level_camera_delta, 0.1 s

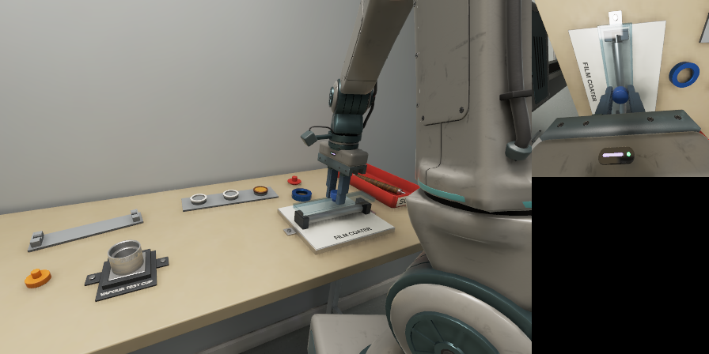R 171 265 532, 0 100 -1, -40 1 92, 26. Base. Camera 339, 1 38 92, 100 -2 0

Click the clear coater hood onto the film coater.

R500502500500500500474 B500500500
